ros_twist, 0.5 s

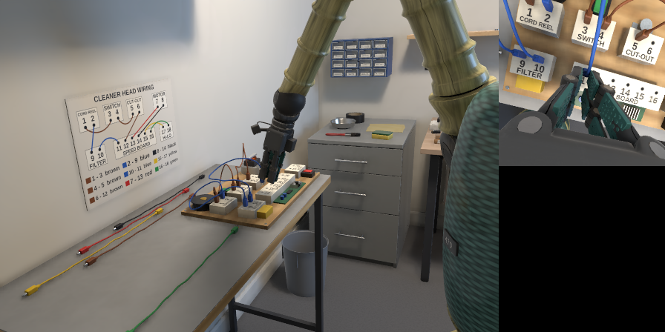R 549 -444 96, 29 -8 -95, -39 -92 -4, 11. Camera 500 701 499, 9 -95 -31, -100 -7 -6

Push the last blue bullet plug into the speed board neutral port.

twist: {linear: {x: 0.000, y: 0.001, z: -0.011}, angular: {x: 0.00, y: 0.00, z: -0.01}}
gripper: {position: 0.000}
